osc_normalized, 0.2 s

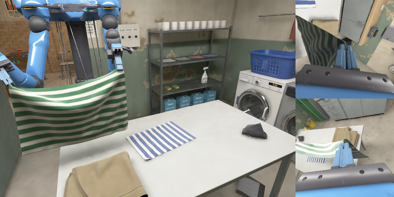R 588 -307 1286, 69 44 -57, 34 -90 -28, 2. L 584 133 1287, 76 -8 -64, 64 0 77, 6. Base. Camera 1387 -56 1476, -85 35 -39, 39 92 -3

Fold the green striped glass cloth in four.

[0.000, 0.000, 0.000, 0.000, 0.000, 0.000, 1.00, 0.000, 0.000, 0.000, 0.000, 0.000, 0.000, 0.85, -0.010, 0.098, 0.000]
